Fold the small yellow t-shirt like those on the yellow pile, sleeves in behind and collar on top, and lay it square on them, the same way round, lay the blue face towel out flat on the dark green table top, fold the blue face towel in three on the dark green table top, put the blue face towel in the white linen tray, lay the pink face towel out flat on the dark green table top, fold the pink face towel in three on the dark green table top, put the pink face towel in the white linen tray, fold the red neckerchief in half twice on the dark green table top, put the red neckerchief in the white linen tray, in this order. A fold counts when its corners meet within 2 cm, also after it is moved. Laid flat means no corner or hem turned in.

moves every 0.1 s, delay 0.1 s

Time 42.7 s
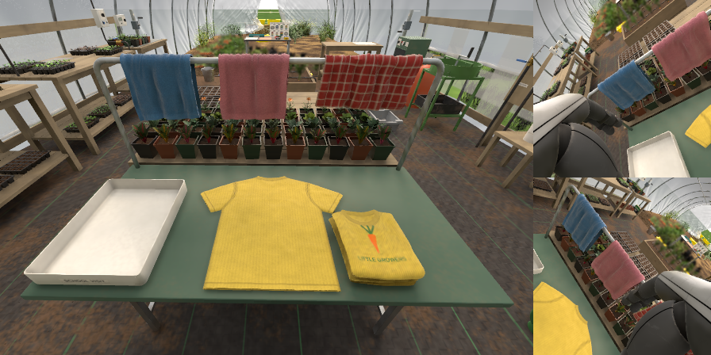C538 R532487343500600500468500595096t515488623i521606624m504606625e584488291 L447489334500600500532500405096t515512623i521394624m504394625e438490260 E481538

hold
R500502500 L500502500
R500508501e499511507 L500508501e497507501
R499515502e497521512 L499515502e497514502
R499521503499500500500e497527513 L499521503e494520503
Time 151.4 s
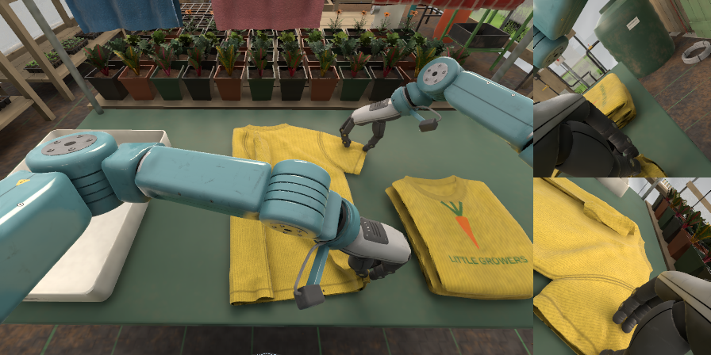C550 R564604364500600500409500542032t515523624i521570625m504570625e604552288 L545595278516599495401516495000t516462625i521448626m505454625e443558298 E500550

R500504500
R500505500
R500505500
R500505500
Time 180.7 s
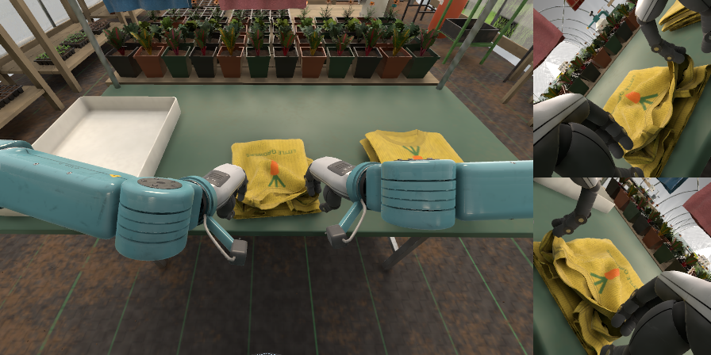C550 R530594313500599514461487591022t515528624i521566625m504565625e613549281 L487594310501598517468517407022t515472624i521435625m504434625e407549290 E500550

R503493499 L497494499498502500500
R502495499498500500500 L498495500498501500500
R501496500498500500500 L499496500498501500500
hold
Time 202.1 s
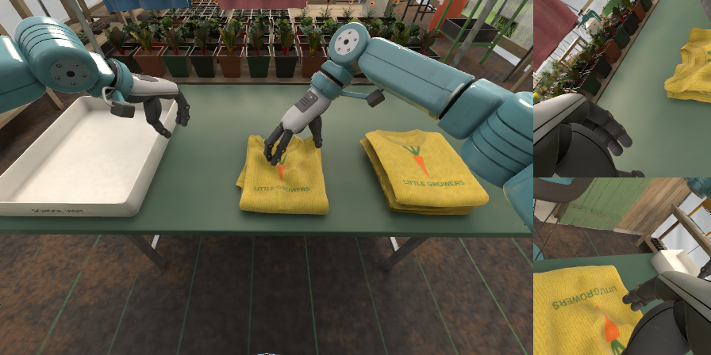C550 R520591343500600500410500457096t515486623i521606624m504608625e579545299 L452579350500600509450508414030t515476624i521431625m504431625e387537276 E500550

R502499501500502500500t500506501i500495501m500494500 L502500501t500501500i500499500m500499500
R504498503500506500500t500511501i500489501m500489500 L505500502
R507496505500510500500t500515501i500488501m500488500 L508500503499499500500
R509495506500514500500t500514500i500488500m500488500 L512500504
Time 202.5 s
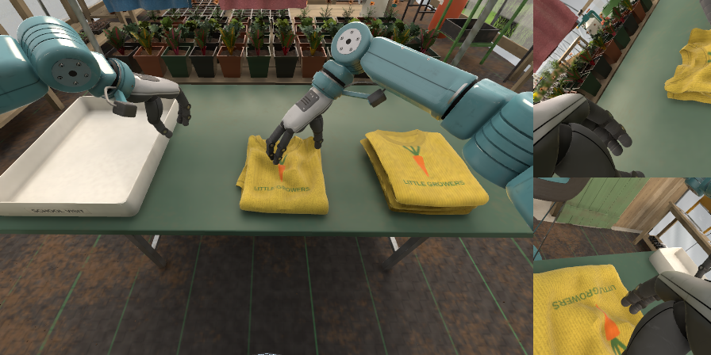C550 R521591343500600500408500460092t516493624i521600625m504601625e581545298 L453579351500600509450508414031t515476624i521430625m504430625e388537276 E500550

R510494507500516500500t500513500i500488500m500488500 L514500504499499500500
R511494507500516501500t499513500i500489500m500488500 L514500504
R510495507500516501500t500514500i500488500m500488500 L513501505499498500500
R509496507500517500500t500512500i500488500m500488500 L513501505
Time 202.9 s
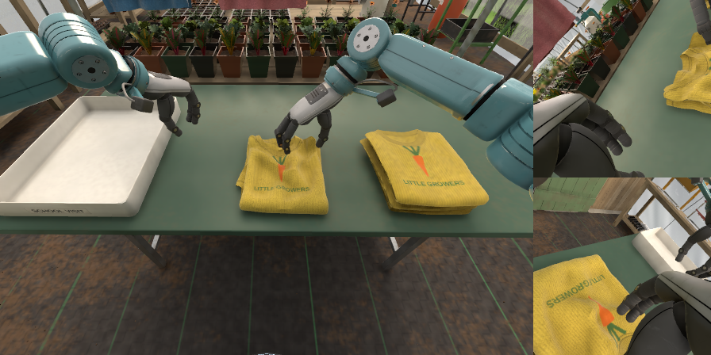C550 R525588346500600500402500481060t515510624i521584625m504585625e588545296 L459579352500600507451506413032t515476624i521430625m504430625e392537280 E500550

R509496506500517500500t500505500i500492500 L513501504499499500500
R509496506500516500500t500506499i500495499m500497499 L513501504499499500500
R508496506500516500500t500499500i500498500m500498500e513493495 L513501504499498500500
R507497506500516500500t500502500i500497500m500496500 L513502504
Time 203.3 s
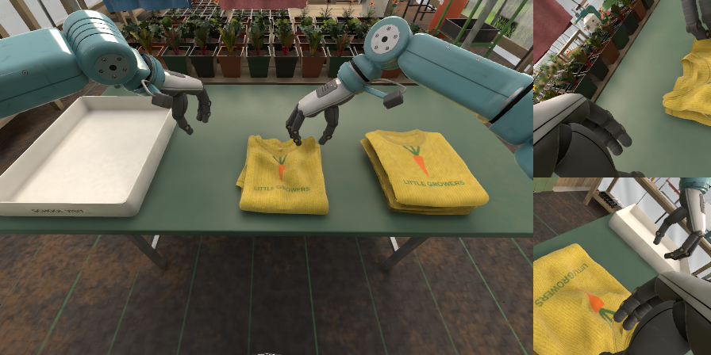C550 R529586349500600500400500506038t515521624i521573625m504574625e595544294 L464579354500600506453505412032t515476624i521430625m504430625e396537284 E500550

R506497505500516500500t501508498i500493499m500496499 L513501504500499500500
R506499505500517500500t500501500i500498500m500499500 L513502504499499500500
R505499506500517500500t500504500i500497500m500498500 L512502504
R504499505500516500500t500510498i500494498m500496499 L513502503499499499500
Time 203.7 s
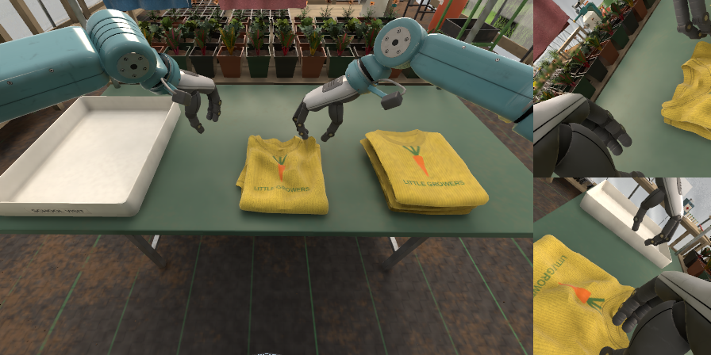C550 R532585351500600500405500531028t516526623i521568625m504571625e600542291 L470580356499600504455504411032t515476624i521430625m504430625e401537288 E500550

R503499505500516500500t500501500i500499500m500499500 L512502503499498500500
R503500505500516500500t500496501i500504501 L513502503500498500500e512497507
R504501505500517500500m500502501 L513502503500498500500
R503501504500517500500 L512503503499498500500
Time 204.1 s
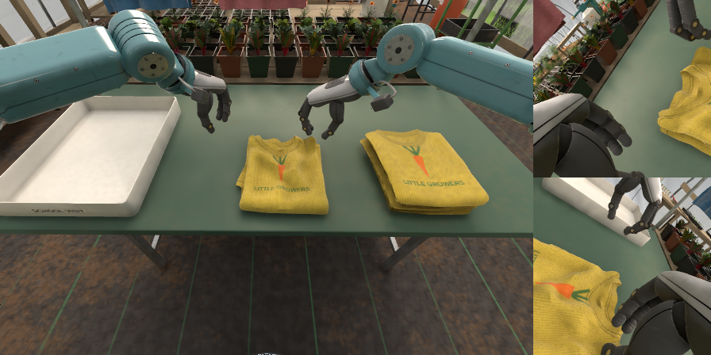C550 R533585354500600499415500553025t515528623i521567625m504569625e602540290 L475581357500600503457503410032t515476624i521430625m504430625e406537291 E500550

R503500504500516500500t500498500e504492498 L513505503499498500500
R503501504500516500500e502491499 L513506503500497500500
R502501504500517500500 L513506503500498500500
R502501503500517500500 L513505502499498500500
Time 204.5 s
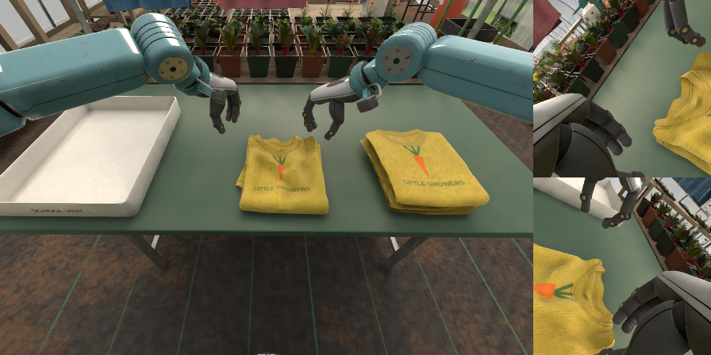C550 R535585355500600500430500572031t515524624i521570626m504570625e604537289 L481583358499600502460502408032t515476624i521430625m504430625e411537293 E500550

R502502504500516500500 L512506502499498500500
R502503504500516500500 L512506503500498500500
R501503503500516500500 L511506503500498500500
R500503502500515500500 L511506502499498500500
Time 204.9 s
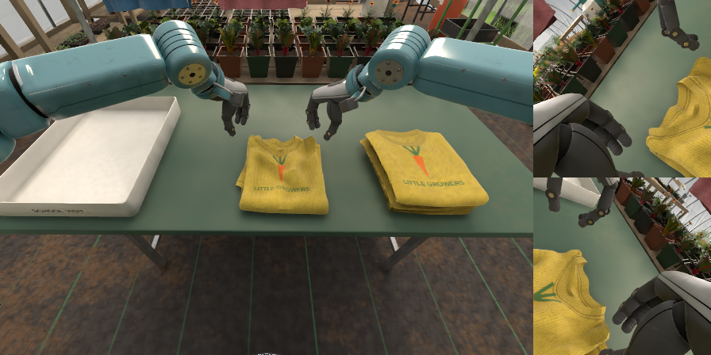C550 R536586357499600500450500587032t515523624i521570626m504570625e604536289 L486585359499600501463501407032t515476624i521430625m504430625e416539296 E500550

R500503502500513500500 L509506501
R500502502500510500500 L507505501500499500500
R500501501500506500500 L504503501
R500501500 L502501500
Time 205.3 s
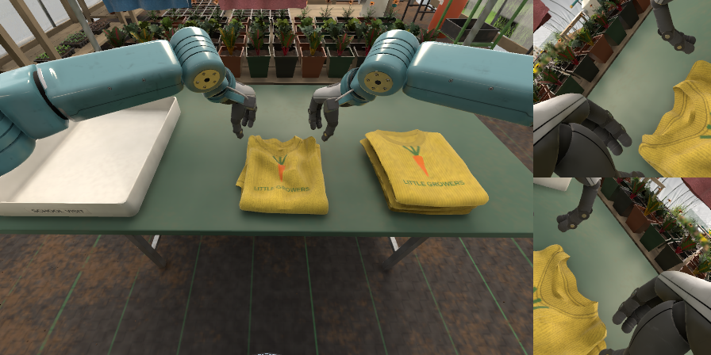C550 R536587358499600500468500595032t515523624i521570626m504570625e602536290 L490587360499600500465500406032t515476624i521430625m504430625e420540297 E500550

hold
hold
hold
R498503501499500500500 L502502502499500499500
R496506503498501501500 L506506505497499498500
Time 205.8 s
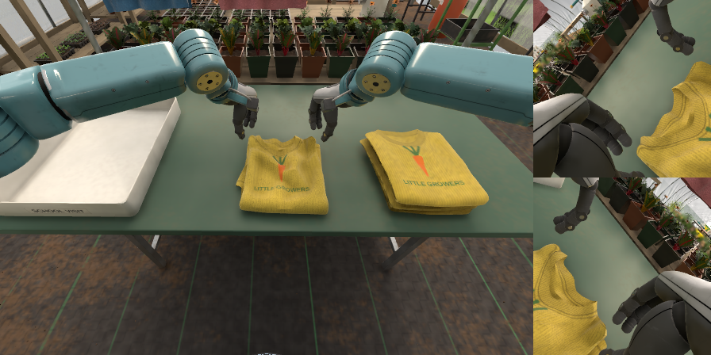C550 R536588358499600500470500595032t515523624i521570626m504570625e602536290 L491588360499600500465500406032t515476624i521430625m504430625e421540297 E500550

R493511505496501502500 L509511507496499497500
R493514506495502502500 L511513507495500497500
R494517504496502502500 L508516505495500497500
R497518502497501502500e494506503 L506518503497500497500
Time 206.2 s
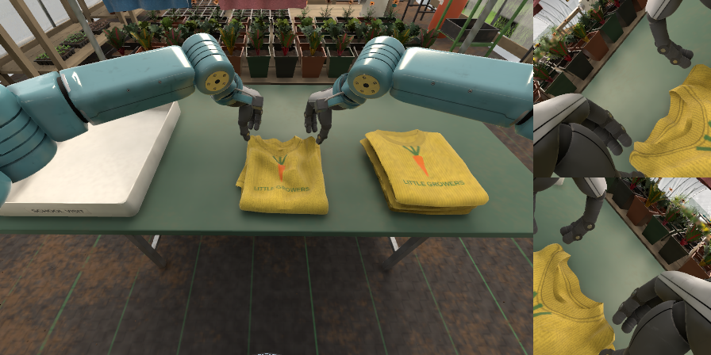C550 R533592360497600494471505596032t515523624i521570626m504570625e598538292 L494592362503600495466496406032t515476624i521430625m504430625e425542298 E500550

R498518501498500501500 L503518501
R499516500 L502517500
R500514499 L501513500500500500500e502503500
R500510499 L500509500
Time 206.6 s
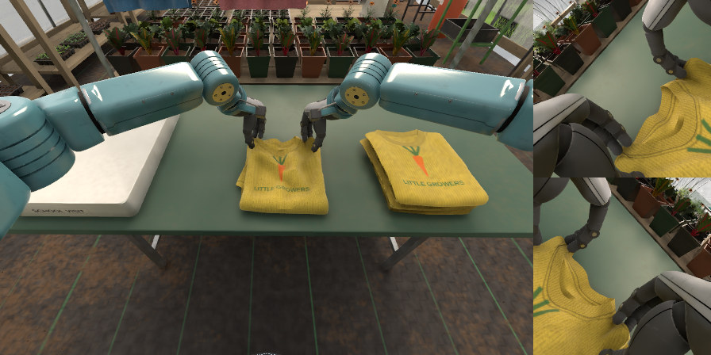C550 R532600360495599491472507596032t515523624i521570626m504570625e596541293 L496599363506599492466494406032t515476624i521430625m504430625e428547299 E500550

L500504500
R500502500
L500500500
hold
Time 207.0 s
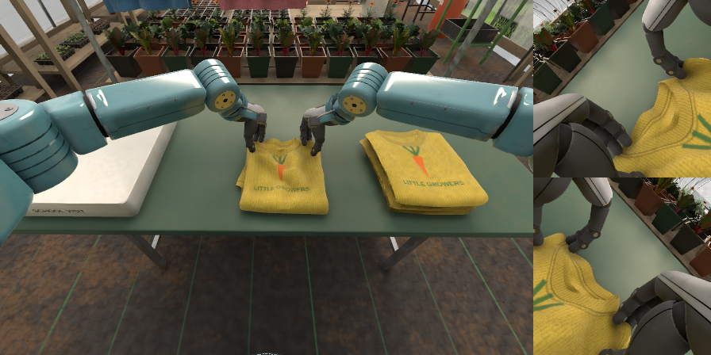C550 R532602360495600491472507596032t515523624i521570626m504570625e596543293 L496602363506599492466494406032t515476624i521430625m504430625e428547299 E500550

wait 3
L500501500
R500502500 L500503500
R500505500 L500505500
R500506499 L500506499
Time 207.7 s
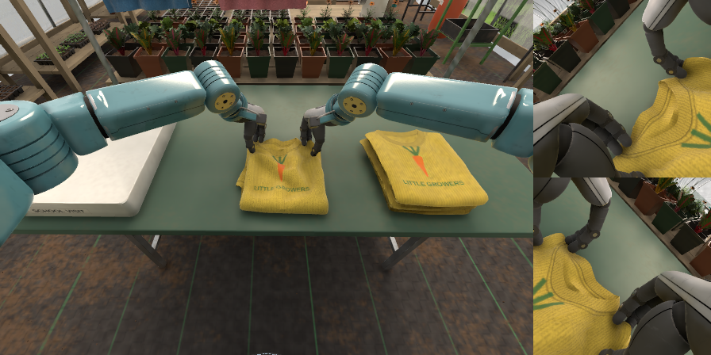C550 R532603360495600491472507596032t515523624i521570626m504570625e596543293 L496603363506599492466494406032t515476624i521430625m504430625e428548299 E500550

R500506499 L500506499
R500505499 L500505499
R500504500
R500504500 L501503500
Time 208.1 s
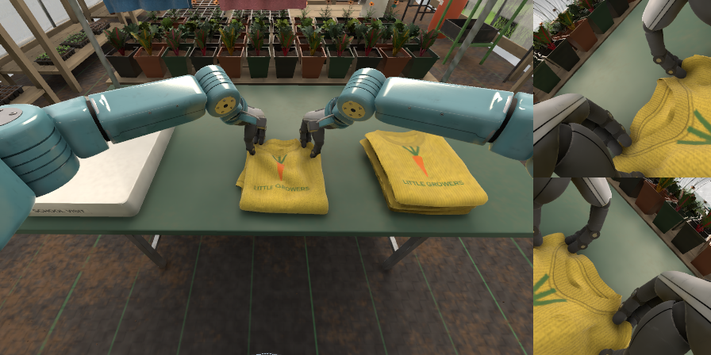C550 R532604360495600492472506596032t515523624i521570625m504570625e596544293 L496604363506600492466494406032t515477624i521430625m504430625e428549299 E500550

Ri501500500 L501504500
R500504499 Lt500500501
Rm500501501 L500504499
R500505499t500500501
L500505499i500499500
Ri500501500 Lt501500500
Lm500499501
hold
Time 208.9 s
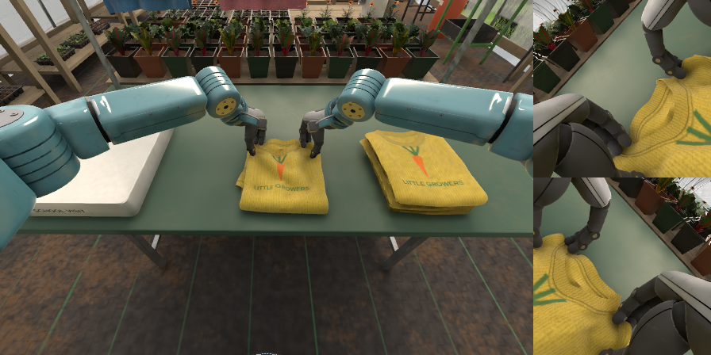C550 R532604360495600492472506596031t515523625i521570625m504570625e596544293 L496605363506600493466495406032t515477625i521430625m504430625e428549299 E500550

Li501499501
Rt500500499 Lt500500499
Rt500505499i500498500m500498500 Lt500495499i500501500m500502500
Rt500507499i500496500m500495500 Lt500494500i500505500m500505500
R500504499t500505500 Lt500495500i500505500
Rt500504500i500496500m500496500 Lt500496500i500505500m500504500
Rt500504500i500496500m500496500 Lt500495500i500505500m500504500
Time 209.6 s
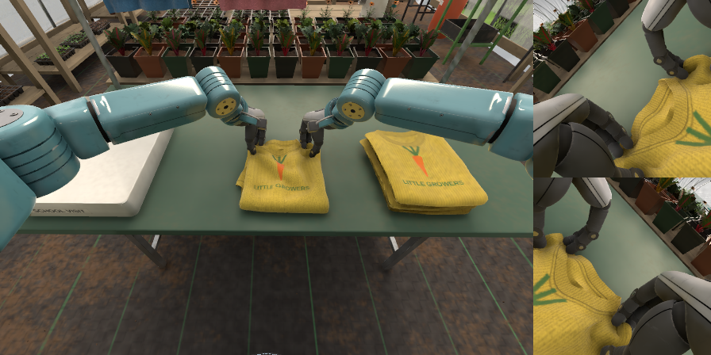C550 R532604360495600492472506596024t515527624i521567625m504566625e596544293 L496605363506600493466495406024t515473625i521434626m504434625e428549299 E500550

Rt500505500i500496500m500496500 Li500505500m500504501
R501505499t500505500i500496500m500496500 Lt500495500i500506500m500504501
Rt500506500i500495500m500495500 Lt500494499i500506499m500505500
Rt500507499i500495500 Lt500493500i500506500m500505500
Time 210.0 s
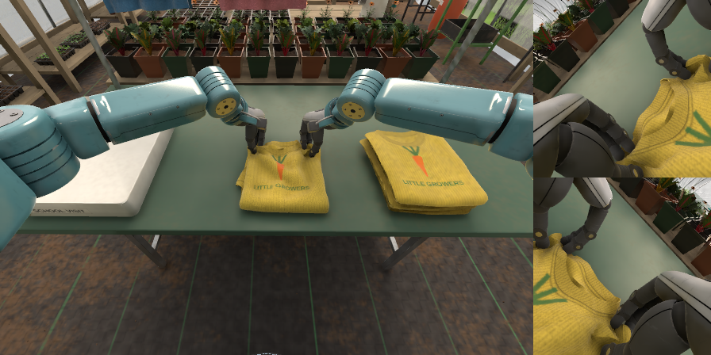C550 R532604360495600492472506596018t515529625i521563625m504563625e596544293 L496604363506600492466495406015t515469625i521439626m504438626e428549299 E500550

Rt500508499i500494500m500495500 Li500506500m500505500
Rt500503499i500494500m500495500 Lt500494500i500506500m500505500
Ri500493499m500494499 Lt500492499i500507499m500506499
Ri500492499m500494499 Lt500491499i500508499m500506500
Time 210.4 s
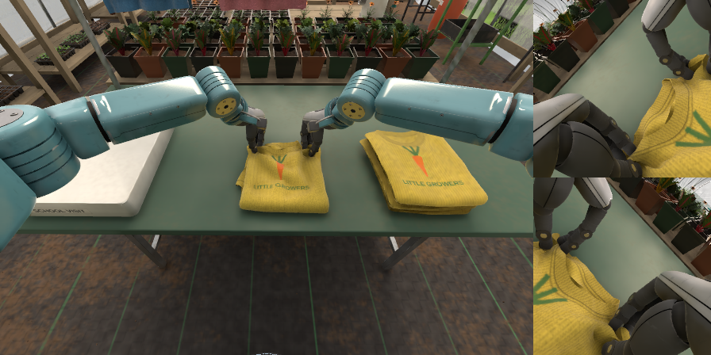C550 R532604360495600492472506596013t515531625i521559626m504559626e596544293 L496604363506600492466495406007t515465626i521444626m504443626e428549299 E500550

R501504499i500492499m500494499 Lm500506499
Ri500493499m500494499 Lt500495498i499506498m500501499
R500505499i499492498m500494499 Lt501482494i498511496m500506497
Ri499495499m500499499 Lt503470487i498517492m501509495
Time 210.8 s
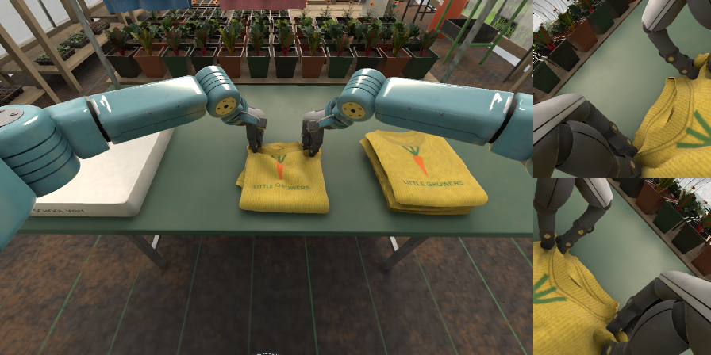C550 R532604360495600492472506596009t515530625i522553626m504555626e596544293 L496604363506600492466495406002t515464626i521449626m504445626e428549299 E500550

Rt501516496i499491497m500495498 Lt504461481i498522488m501512494
Rt503528490i498484493m501492496
R501505500t504535485i497478489m501488494 L499505500t505462482
hold
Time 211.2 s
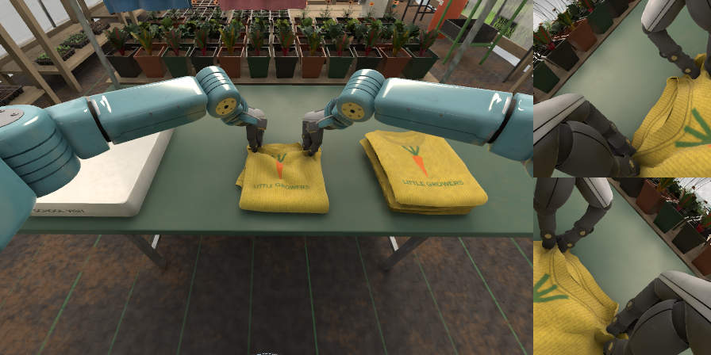C550 R532605360495600492472507596001t515535624i522549625m504553625e596544293 L496605363506600492466495406000t514462625i520448626m505449624e428549299 E500550

hold
R501504499t504531485m501489495 L499506499i498524488
R501505499t504532485i497479489
R501505499 L499505499
hold
Ri497478489 L500505499
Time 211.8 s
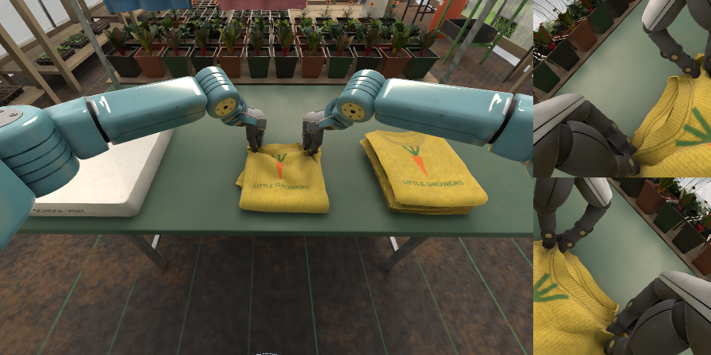C550 R532605360495600492472506596000t515536624i521549625m505552625e596544293 L496605363506600492466495406000t515461625i521448626m505448624e428549299 E500550

R501505499
R501505498 L500505498
Rt504532485m500489494
hold
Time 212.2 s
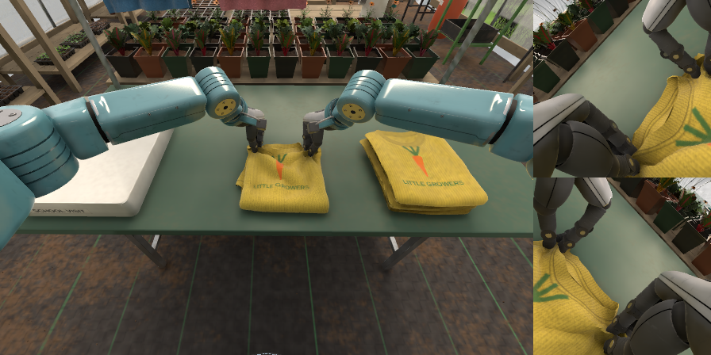C550 R532605359495600492472506596000t515536624i521549625m505552625e596544293 L496605362506600492466495406000t515461625i521448626m505448624e427549298 E500550

hold
hold
L499506499
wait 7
R501502499 L500502499
R501499499 L500499499
R501494499 L500495499
R501490499 L499490499
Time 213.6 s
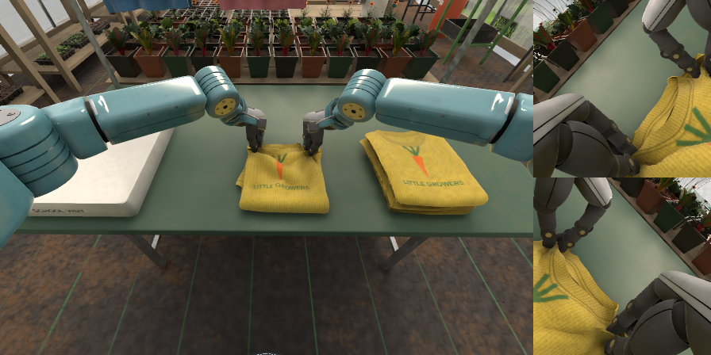C550 R532604359495600491472507596000t515536624i522549625m505552625e597544293 L496604362506599492466494406000t515461625i521448626m505448624e427549298 E500550

R500487499 L500487499
R500487499 L500487499
R500488499 L500488499
R500489499 L500490499
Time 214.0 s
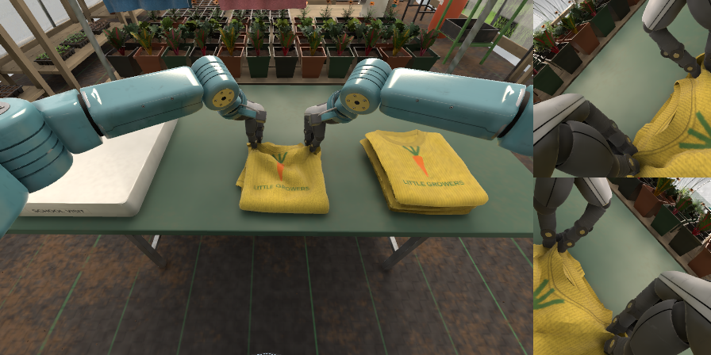C550 R532599358495600491472507596000t515536624i522549625m505552625e597542293 L496599362506600492466494406000t515461625i522448626m505448624e426547298 E500550

R500491500 L500492500
R500494500 L500494500
hold
hold
